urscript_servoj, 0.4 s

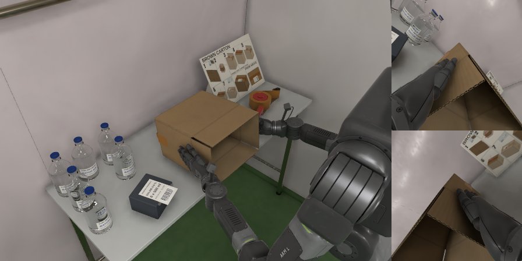R joints -3 15 0 88 103 -31 2, 487 -177 895, 38 92 -3, 92 -39 -10, 34, tips 55 104 74, 26 147 93, 4 158 96, -18 149 93, -40 125 84. L joints 8 12 -29 83 103 -10 4, 499 -6 893, 28 -96 -4, -95 -28 10, 33, tips 56 -104 74, 26 -147 93, 4 -157 97, -18 -148 94, -40 -123 85. Torso joints 378. Base. Camera -33 673 1705, 51 -58 -64, -76 -65 -2
servoj([-0.0478, 0.2593, 0.0037, 1.5341, 1.8003, -0.5422, 0.0423]) # right
rq_move(166) # right
set_thumb([0.055, 0.104, 0.074]) # right
set_index([0.026, 0.147, 0.093]) # right
set_middle([0.004, 0.158, 0.096]) # right
set_ring([-0.018, 0.149, 0.093]) # right
set_little([-0.040, 0.125, 0.084]) # right
servoj([0.1437, 0.2092, -0.5073, 1.4553, 1.7982, -0.1732, 0.0700]) # left
rq_move(168) # left
set_thumb([0.056, -0.104, 0.074]) # left
set_index([0.026, -0.147, 0.093]) # left
set_middle([0.004, -0.157, 0.097]) # left
set_ring([-0.018, -0.148, 0.094]) # left
set_little([-0.040, -0.123, 0.085]) # left
set_torso([0.378])
set_base([0.000, 0.000, 0.0000])

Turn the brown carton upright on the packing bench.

servoj([-0.0304, 0.3899, -0.1108, 1.6396, 1.6370, -0.4667, 0.3898]) # right
rq_move(208) # right
set_index([0.028, 0.142, 0.097]) # right
set_middle([0.005, 0.150, 0.106]) # right
set_ring([-0.017, 0.142, 0.099]) # right
set_little([-0.041, 0.123, 0.084]) # right
servoj([0.1691, 0.2392, -0.5261, 1.5621, 1.1426, -0.2478, 0.8149]) # left
rq_move(209) # left
set_thumb([0.056, -0.104, 0.075]) # left
set_index([0.028, -0.140, 0.101]) # left
set_middle([0.004, -0.149, 0.107]) # left
set_ring([-0.018, -0.143, 0.100]) # left
set_little([-0.040, -0.122, 0.085]) # left
set_base([0.000, 0.000, -0.0005])
